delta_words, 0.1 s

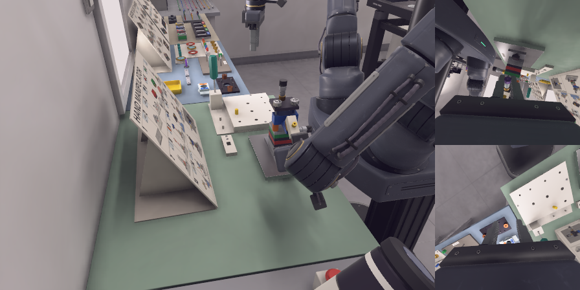R 116 345 1129, 0 100 0, -27 0 -96, 38. L 169 431 607, 12 47 87, -98 21 3, 13. Base. Camera 1323, -2 56 83, 100 4 0

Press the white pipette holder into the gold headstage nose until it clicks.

R away 1 L right 1 away 3 tipaway 1 close 13 B500500500
